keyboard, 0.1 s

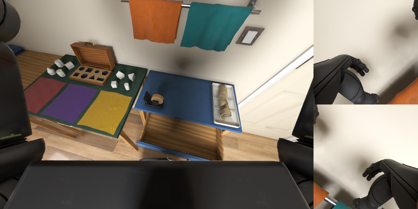R 129 43 531, 18 82 54, 25 -57 78, 50, tips 13 8 104, 20 71 105, 5 70 105, -8 33 55, -18 32 50. L -49 44 589, 18 82 54, -25 57 -78, 49, tips 12 -8 104, 20 -71 106, 5 -70 105, -8 -34 55, -18 -32 50. Base. Head 0 58. Camera 1427, 0 85 52, 100 0 0

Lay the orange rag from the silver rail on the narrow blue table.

R> s1 L> s1 B 9 7 1.5
